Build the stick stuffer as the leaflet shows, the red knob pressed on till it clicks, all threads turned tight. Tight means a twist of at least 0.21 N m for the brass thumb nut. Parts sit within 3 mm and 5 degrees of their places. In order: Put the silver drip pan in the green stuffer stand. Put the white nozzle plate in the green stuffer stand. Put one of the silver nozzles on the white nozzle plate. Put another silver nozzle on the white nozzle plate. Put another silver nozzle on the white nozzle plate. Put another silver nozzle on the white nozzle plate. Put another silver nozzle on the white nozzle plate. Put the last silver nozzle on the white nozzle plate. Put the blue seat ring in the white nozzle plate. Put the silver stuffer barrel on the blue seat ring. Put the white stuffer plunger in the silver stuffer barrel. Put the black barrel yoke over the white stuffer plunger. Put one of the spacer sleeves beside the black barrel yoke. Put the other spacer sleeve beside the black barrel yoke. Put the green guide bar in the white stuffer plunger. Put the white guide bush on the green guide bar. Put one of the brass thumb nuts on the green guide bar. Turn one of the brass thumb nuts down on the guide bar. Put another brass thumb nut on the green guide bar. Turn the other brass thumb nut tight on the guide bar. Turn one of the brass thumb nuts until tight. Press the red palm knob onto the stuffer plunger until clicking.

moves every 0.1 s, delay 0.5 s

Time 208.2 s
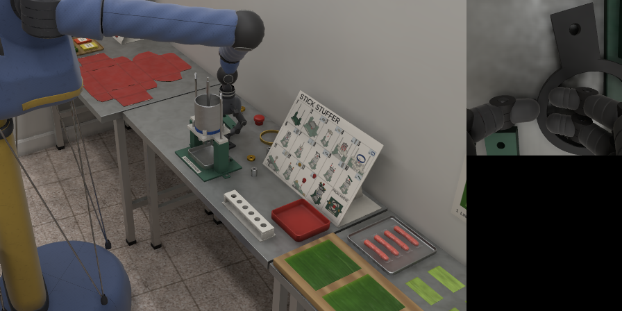C534 R494834779500600502407500463007t500484657i515514660m485513659e506687689

R499486500i500486491
R499486500
R499490500
hold
hold
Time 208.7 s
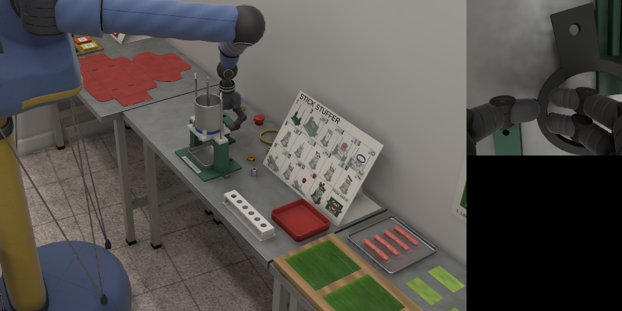C534 R494828779500600502407500463007t500484657i515514660m485513659e507683688

R499499501
hold
hold
R498498501
hold
hold
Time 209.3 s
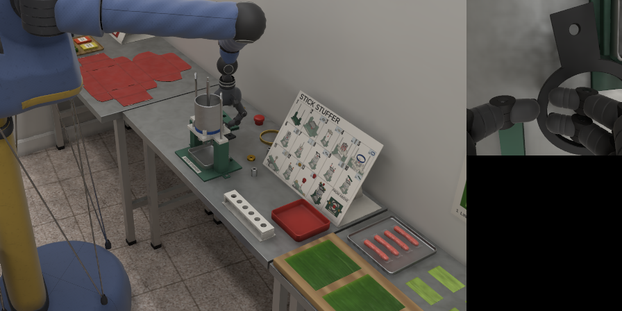C534 R494824779500600502407500463007t500484657i515514660m485513659e507680687

R499498502
R501494509500501500500
R504489518
R509487532501502499500
R512488543502504498500
R513494551502505498500e494503538
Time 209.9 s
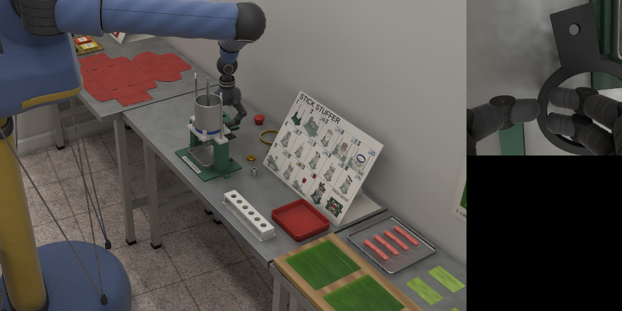C534 R494824779500600502407500463007t500484657i515514660m485513659e507681687

R512502553503504498500e492508542
R509510550503503498500
R505515543502503498500
R501518529
R499517516
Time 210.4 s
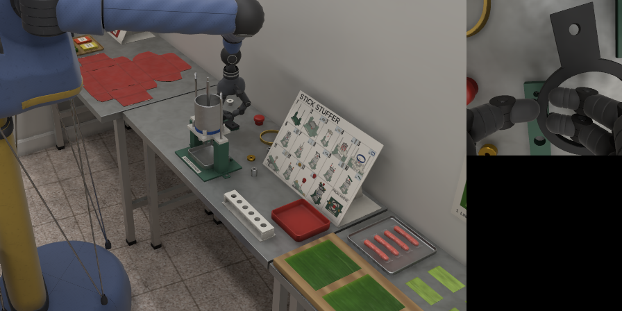C534 R499820795501600504406502467007t500484657i515514660m485513659e506680696

R498514506
R499510502
R499505500
hold
hold
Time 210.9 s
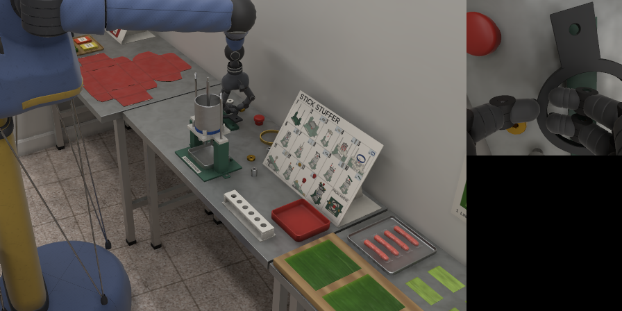C534 R503828817503600506404505472007t500484657i515514660m485513659e501687716

hold
Rt500514492i500486491
R499498499
hold
hold
hold
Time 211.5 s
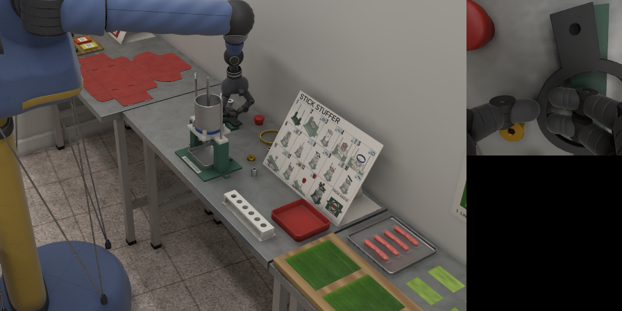C534 R503832818504600507404505472007t500484657i515514660m485513659e500690719

R499499500t500507496i500492496m500493496
Rt500501500i500499500m500499500
R499498500t500499500i500501500m500501500
Rt500497500i500502500m500503500
Rt500496499i500503499m500504499
Rt500492501i500508499m500509499
Rt500495501m500508500
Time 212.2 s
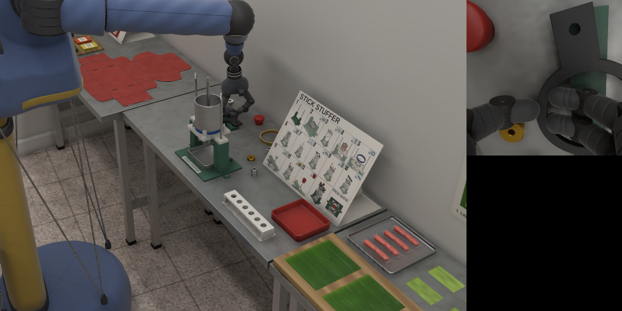C534 R503832817504600507404505472007t500483657i515514660m485513659e500690718

hold
Ri500502501m500502501
hold
hold
hold
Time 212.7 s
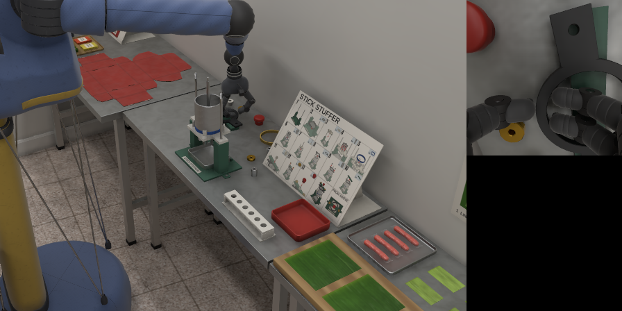C534 R503832817504600507404505472018t500478658i515518660m485518659e500690718

R499494500499500501500
R499485501498500502500
R499480501497500502500
R499481501496500502500
R499486501497500502500
hold
R499498500
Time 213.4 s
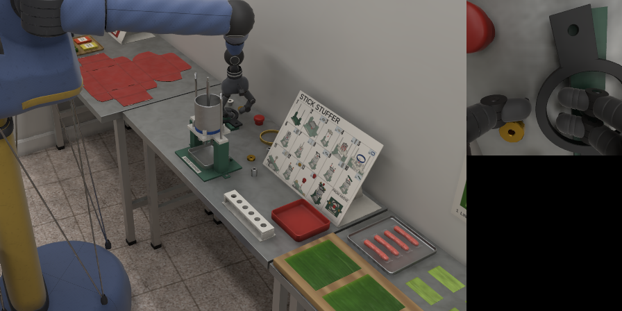C534 R503831817503600506404504472026t500475659i515523660m485524660e500690718

Re499499504
hold
hold
hold
hold
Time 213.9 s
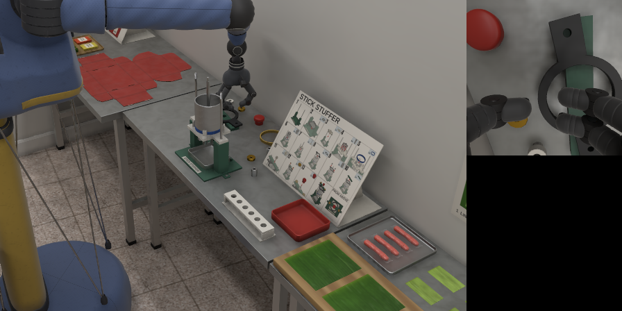C534 R503824817500600502404500472026t500475659i515523660m485524660e500686720

Ri500501500
Rt500492508i500508507m500508507
Rt500473518i500528517m500528517
Rt500454520i500551519m500551519
Rt500446510i500556510m500556510
hold
Rt500478496i500518497m500518497
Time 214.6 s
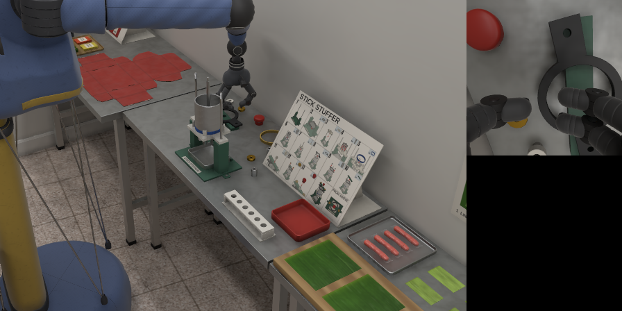C534 R503824817499600502404500472026t500475659i515523660m485524660e500685721

hold
hold
R496490499500501500500t500504499i500497499m500497499
R491481498t500512500i500489500m500488500
R480480496500501500500t500512500i500489500
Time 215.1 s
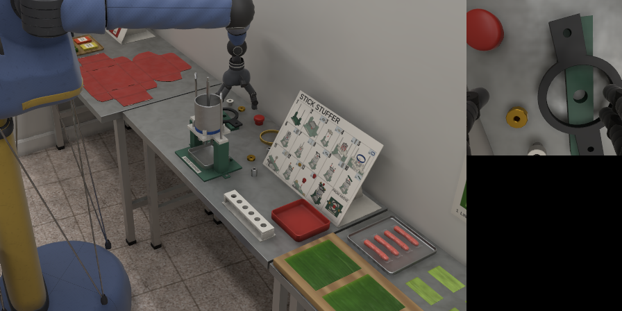C534 R503824817499600502404500472146t500416679i515585680m485586680e500685721

R471486494499501500500t500507500i500497500m500497500
R474496493499501500500t500505502i500497501m500497501
R484503495t500498499i500498499m500498499
R492504497t500500499
Rt500501499i500498499m500498499
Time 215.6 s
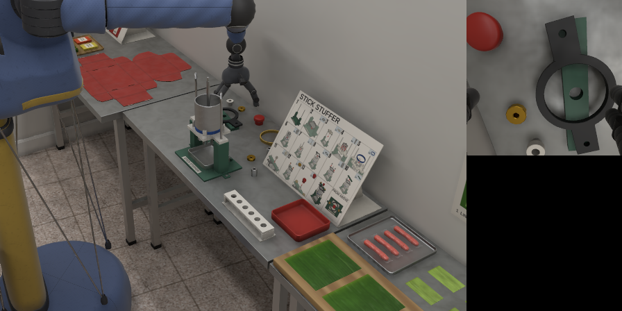C534 R501820817500600502404500473148t500414677i515585679m485585679e501683719

Rt500509502i500494501m500494501
R498499501500501500500t500521503i500484503m500484503
Rt500503501i500497501m500497501
R499498500500500500500t500493498i500505499m500505499
R499499500
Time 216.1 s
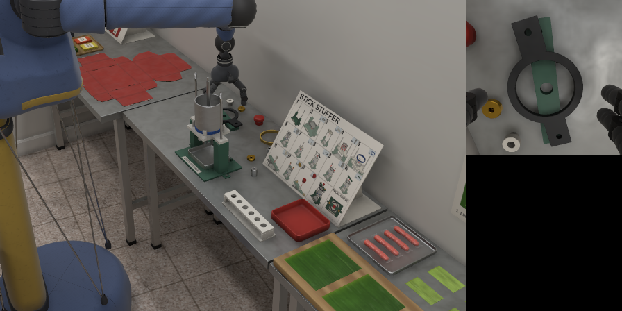C534 R491818814500600501404500474133t500421677i515577678m485577678e501682717

R499506501
R499513501
R499519500
R500521500e496514507
R499517500
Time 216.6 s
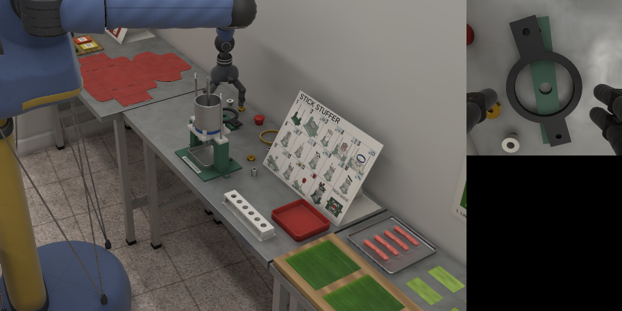C534 R491818814500600501403500474119t500429678i515570680m485570680e501682717

R499510500
R499505500
hold
hold
hold
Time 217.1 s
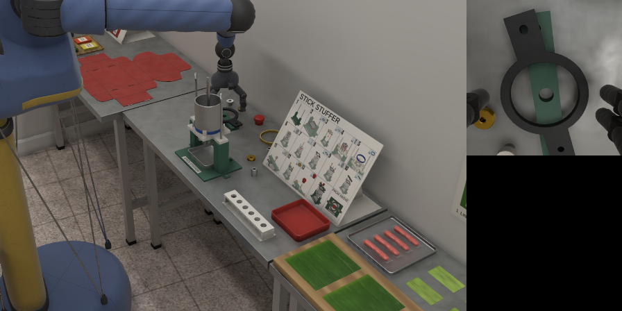C534 R491826814499600501403499474129t500423677i515575678m485575678e500687719

Rt500506500i500496500m500496500
hold
Ri500496500m500496500
Ri500496500m500496500
Rt500501500i500496500m500496500
Rt500502500i500496500m500496500
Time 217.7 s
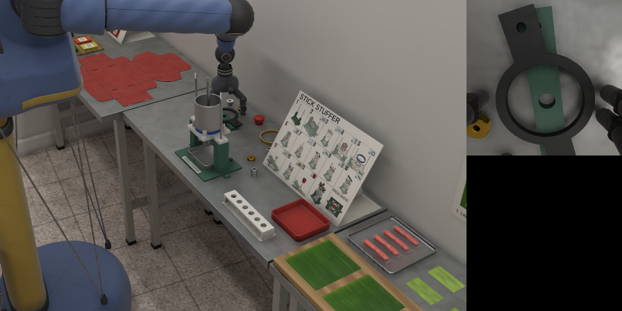C534 R491829814499600501403500474129t500424677i515575678m485575678e500689719

Rt500503500i500496500m500496500
Rt500503500i500496500m500496500
Rt500503500i500496500m500496500
Rt500503500i500496500m500495500
Rt500503500i500495500m500495500
Rt500501500i500499500m500499500
Rt500507501i500495501m500495501
Rt500513501i500491501m500491501
Rt500515501i500489501m500489501
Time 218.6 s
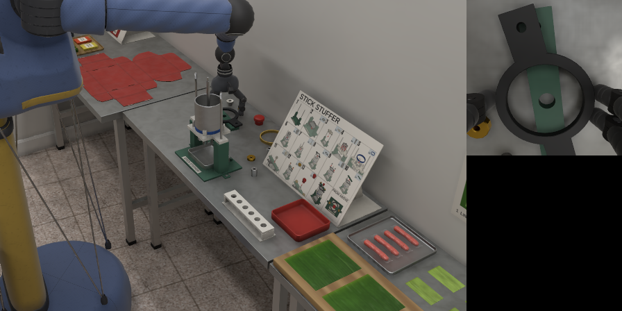C534 R491829814499600501403500474109t500433676i515565678m485565678e500689719

Rt500516500i500488500m500488500
Ri500488500
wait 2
R499496500
R499494500
R499491500
R499490500
R499489501
R499488501
R499488500
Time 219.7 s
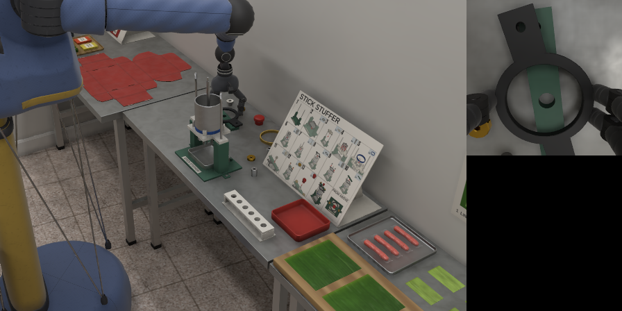C534 R491829814499600501403500474105t500435677i515563678m485562678e500689719

R499489500
R499493500
R499496500
hold
hold
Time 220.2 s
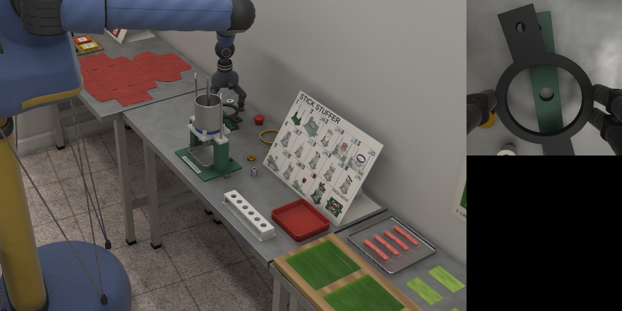C534 R491824814500600502403500474105t500435677i515563678m485562678e501686718

R499491499
R499482497
R500474493
R500470489e505480488
R502468483
R502467479
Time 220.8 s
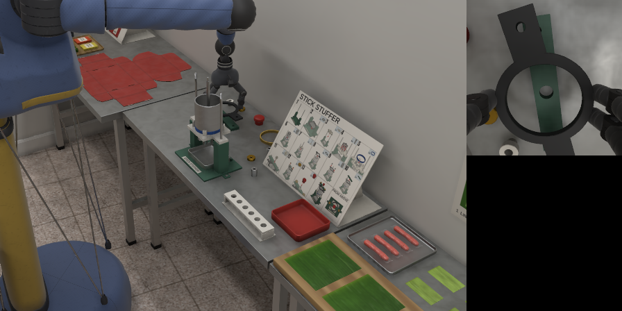C534 R491822814499600501403500474105t500435677i515563678m485562678e501685718

R501468477
R502468476
R502469476
R502468476
R501468475499500501500e503479473
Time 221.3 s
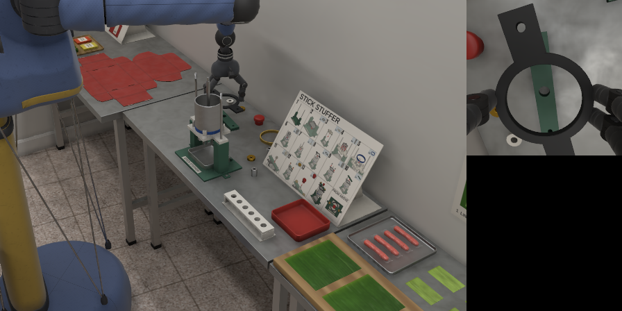C534 R492809809500600502403501474105t500435677i515563678m485562678e504675711

R501469475e502479473
R500469475e501481473
R500468475e500482474
R500468476e499475473
R499468476e496464478
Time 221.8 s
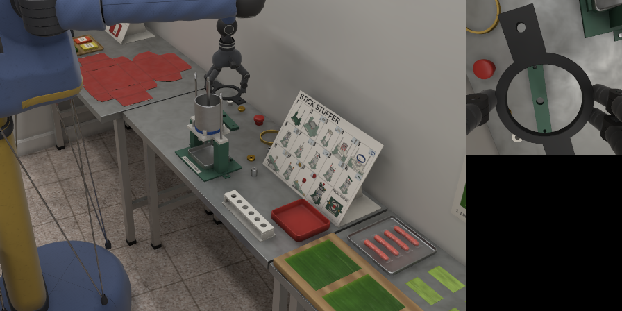C534 R494792795500600502403501474105t500435677i515563678m485562678e507665695

R498467476499501500500e495466477
R497467477e495474475
R496468477499501501500
R496467477
R495467477500502500500e490469476
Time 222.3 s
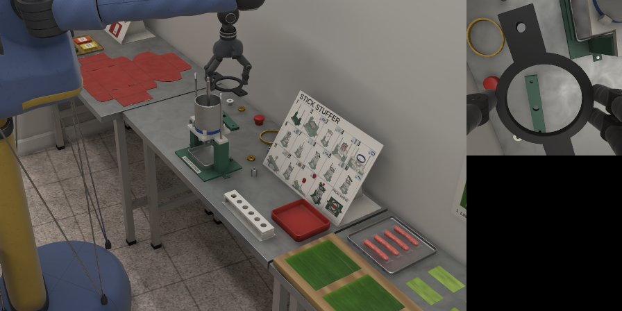C534 R495776781500600502403500474105t500435677i515563678m485562678e507652680

R491468477e488464478
R488468477499501500500e490475475
R486471476499501501500e491485473
R484476474e491489470
R482482471
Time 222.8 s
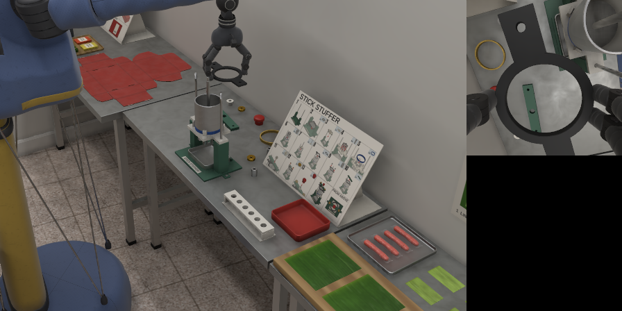C534 R494759768500600502403500475105t500435677i515563678m485562678e504637666

R481491470
R480499470
R483505474
R488507479
R492507486e498505487
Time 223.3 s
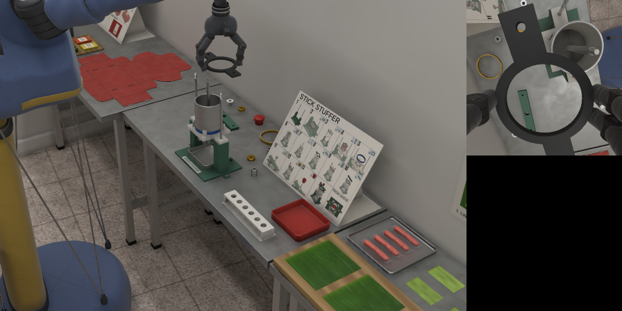C534 R488744754500600502403500478105t500435677i515563678m485562678e498623651

R495505492
R497502497
hold
R498498501
hold
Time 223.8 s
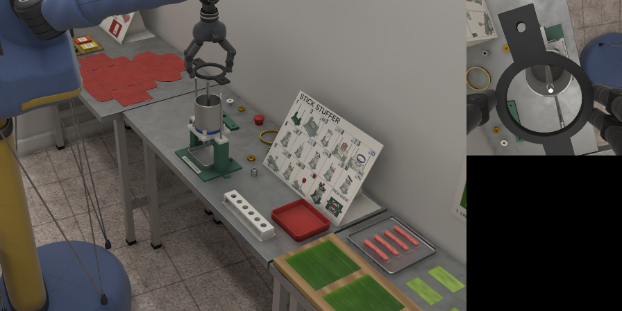C534 R480744739500600502403500478105t500435677i515563678m485562678e495625637

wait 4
R498498501
hold
hold
hold
R498505501
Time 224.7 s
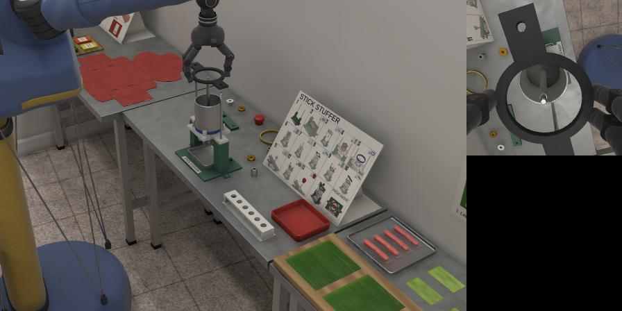C534 R479746737499600501403500478105t500435677i515563678m485562678e495626636

R498511502500500499500
R499512502
R499510502
R498508501
R498507500500500499500
R498509500
R498512501
R499511501
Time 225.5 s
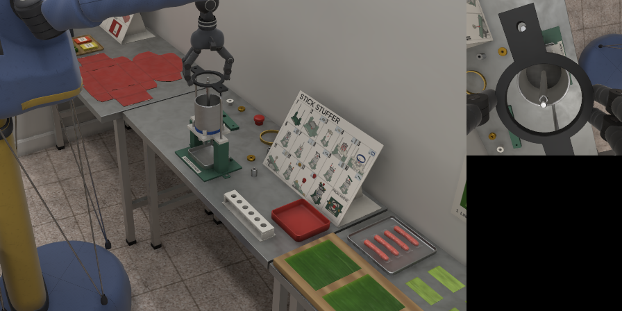C534 R479750738500600501403500478105t500435677i515563678m485562678e496628637

R499508501e501505500
hold
hold
R498499500
hold
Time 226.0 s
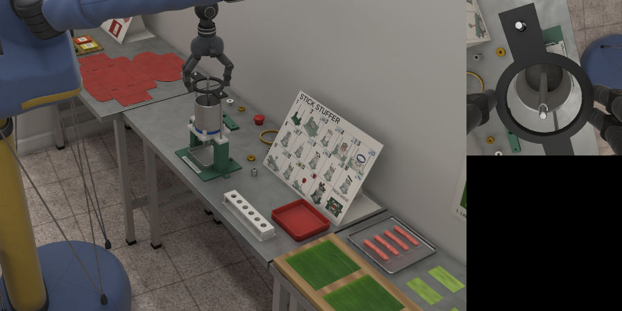C534 R478757738501600501403501478105t500435677i515563678m485562678e498632639

hold
R499498501
R499502501
R499508501499500500500
R499515501
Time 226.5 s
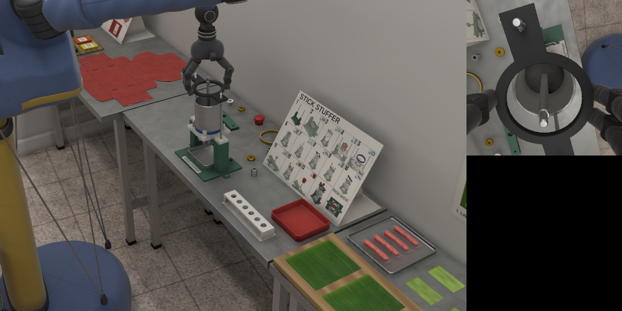C534 R478759738501600501403501478105t500435677i515563678m485562678e498633639

R499518501499500499500
R498516500
R498512500
R498506501
hold
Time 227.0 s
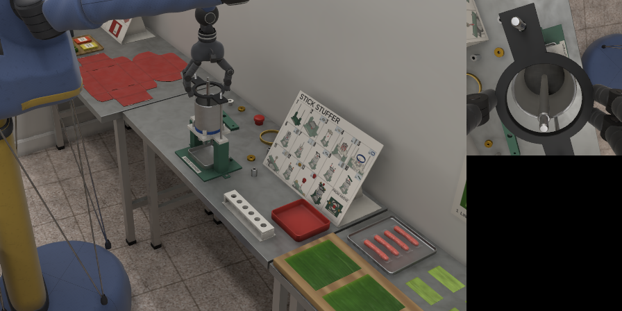C534 R479761738500600501403501478105t500435677i515563678m485562678e499634641

hold
R499498500
hold
hold
Rt500511500i500491500m500491500
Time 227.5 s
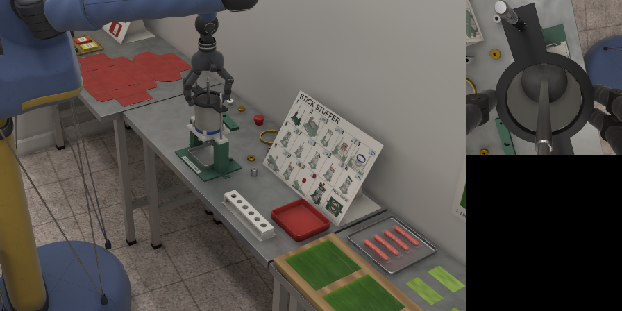C534 R478769738501600500403501478105t500435677i515563678m485562678e501640643

Rt500504500i500497500m500497500
Rt500499500i500501500m500501500
Rt500498500i500502500m500502500
Rt500497500i500503500m500503500
Rt500496500i500504500m500504500
Rt500493500i500507500m500507500
Rt500495500
Rm500504500
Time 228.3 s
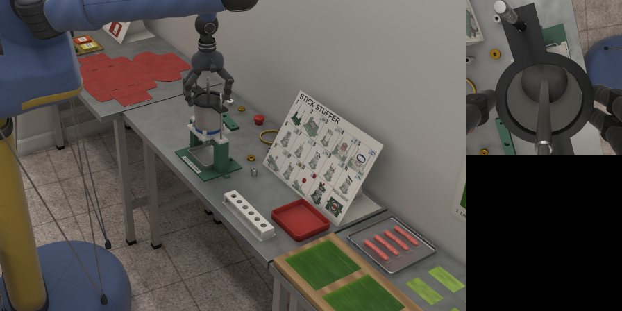C534 R479769738501600500403501478108t500433676i515564678m485564678e501640643

hold
hold
hold
hold
hold
R498498501
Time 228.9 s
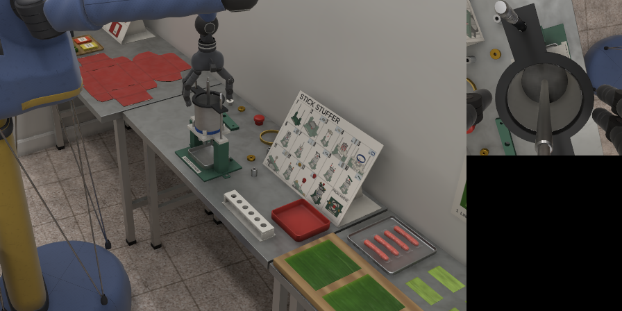C534 R479769738501600500403501478123t500426677i515572678m485571678e501640643

R498493501e498494497
R499488500e497492495
R499485500
R498485501
R498488501
R499491501
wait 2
R498499500
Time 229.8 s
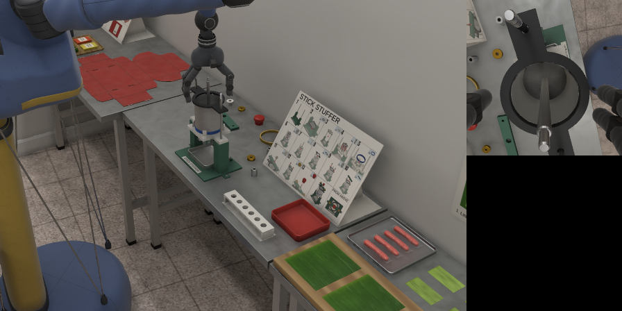C534 R479765738501600500403501478123t500426677i515572678m485571678e500637642

hold
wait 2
R502493493t500511500i500492500m500492500
R506488484t500515500i500489500m500489500
R512490471i500489500m500489500e488501459
R517497461500500501500i500489500m500488500e484506450
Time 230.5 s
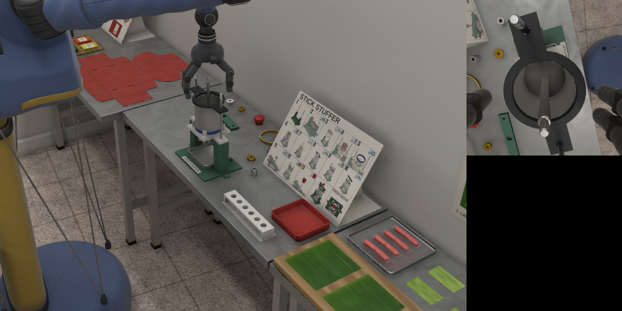C534 R479762738501600500403501478123t500426677i515572678m485571678e499635642

R522504456i500489500m500488500e482511447
R524511457500500500500t500503500i500488500m500488500e483517454
R525519462t500506500i500488500m500488500e486520461
R525526467t500508500i500488500m500488500e489521470
R525532473t500509500i500488500m500488500e492521476
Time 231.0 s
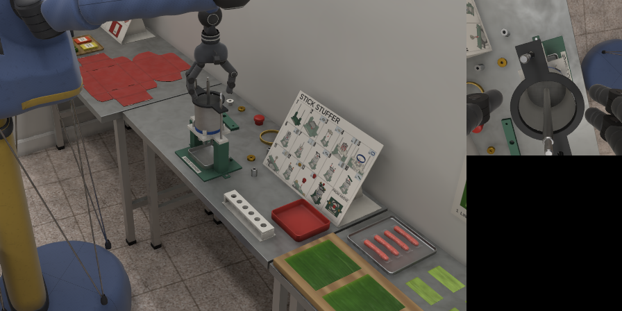C534 R483759728501600500403501478098t500440677i515561678m485561678e496634632

R526536479t500511500i500488500m500488500e496521485
R526540487500499499500t500512500i500488500m500489500e502523497
R525543494t500512500i500494500m500494500e507522506
R523545503t500512500i500495500m500496500e511521514
R521545510t500501500m500497500e514522521
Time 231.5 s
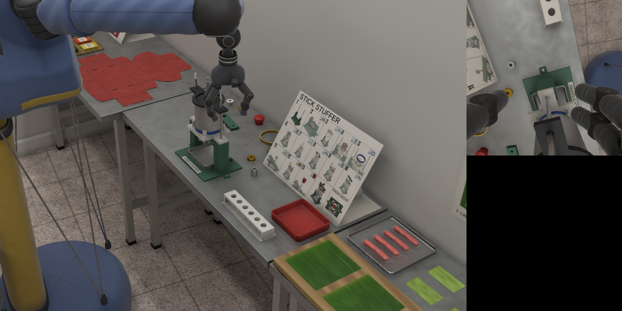C534 R497769708500600501403500477073t500447677i515543678m485542678e488642609

R519544516501500499500t500504499i500493499m500494499e515523525
R516542520t500502500i500499500m500499500
R513540521t500508499i500496499m500497499
R510535521t500502500i500502500m500502500
R506527517t500502500e508525517
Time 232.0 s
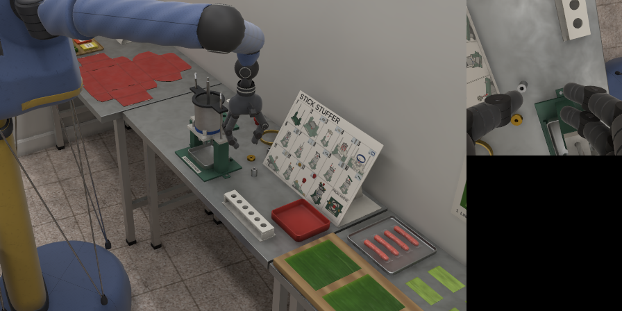C534 R511793704500600500403500477043t500465677i515531678m485530678e490653610

R502517511
R499507505e500516500
Re499511497
hold
hold
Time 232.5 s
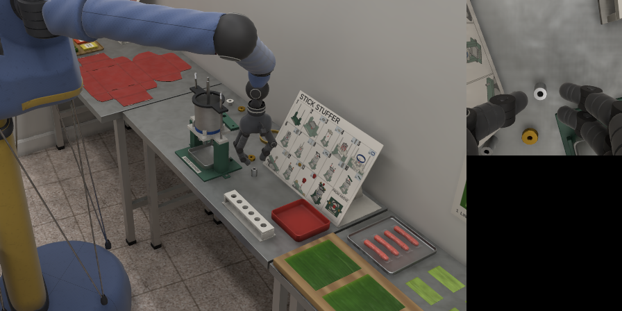C534 R520815713499600500403499477036t500469676i515527678m485527678e498665625

hold
hold
R499505501e499513498
R500512501e498522496
R500518500e499524500
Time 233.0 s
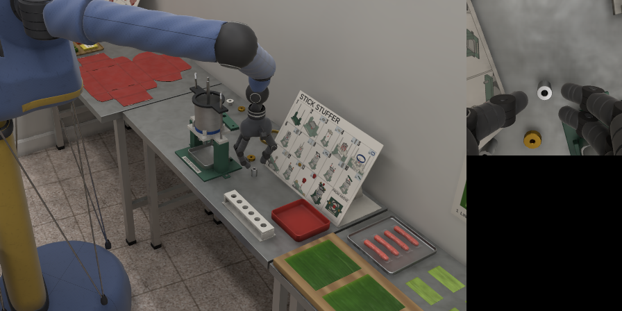C534 R520818715500600501403500477037t500469676i515529678m485529678e499671627

R500519501e501515505
R498516501e501512505
R498509501
R499503501
hold
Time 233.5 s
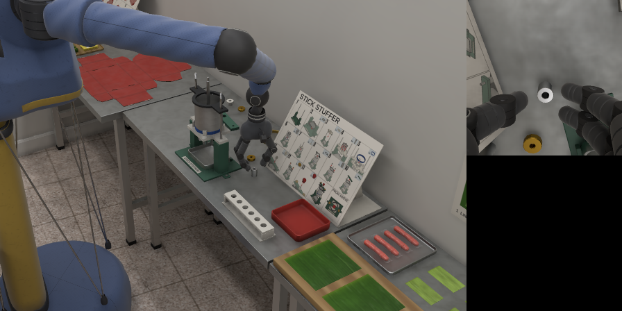C534 R521822715500600501403500477037t500469676i515529678m485529678e499675626

hold
hold
Rt500504500i500496500m500496500
hold
Rt500504500i500495500m500496500
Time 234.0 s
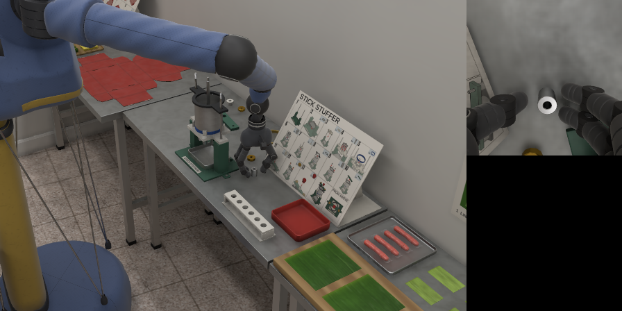C534 R521829715500600501403500477037t500469676i515529678m485529678e499680628

Rt500504500i500496500m500496500
Rt500504500i500496500m500496500
Rt500504500i500496500m500496500
Rt500504500i500496500m500496500
Rt500504500i500496500m500496500
Rt500504500i500496500m500496500
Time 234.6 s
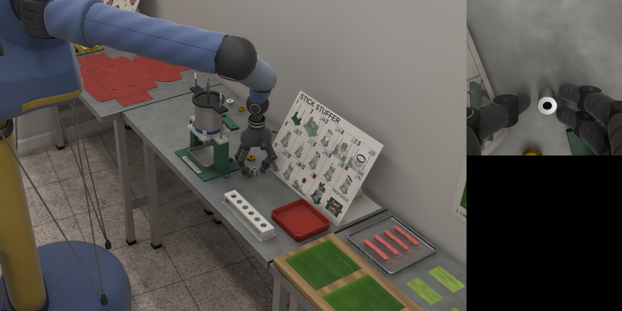C534 R521829715500600501403501477029t500473676i515525678m485525678e499680628

Rt500504500i500496500m500496500
Rt500504500i500495500m500496500
Rt500499500i500501500m500496500
Rt500501500i500499500m500499500
Rt500506497i500496498m500497498
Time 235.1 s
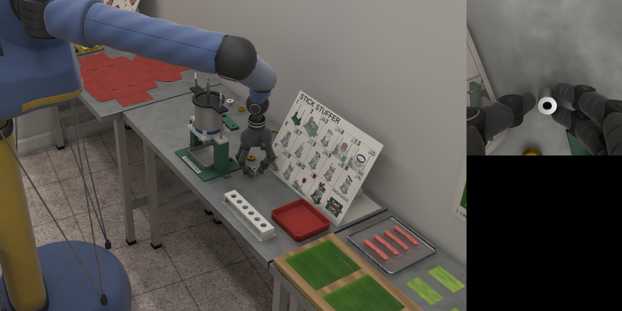C534 R521829715500600501403501477018t500479676i515519678m485519678e499680627

Rt500509497i500493498m500496498
hold
Ri500494498m500495499
Rm500495498
hold
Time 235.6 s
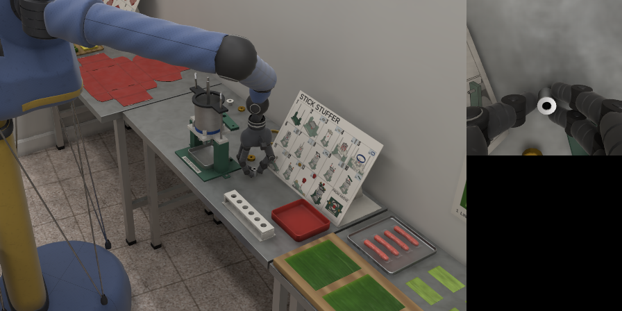C534 R521829715500600501403501477012t500481677i515517678m485515678e499680627

Ri500494498
Rt500507497m500495498
R499493500
R499483500t500508497i500493497m500494498
R498471503
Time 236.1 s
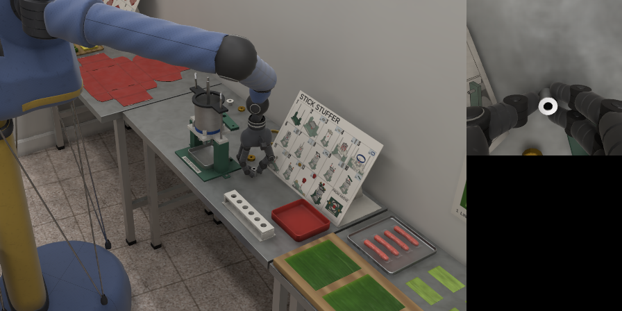C534 R521829715500600501403501477009t500484676i515516678m485515677e499680628

R498461507
R498455513t500509497
R497451519t500509496i500492497m500493497e503476506
R496450522e504474511
R496449525e504476512
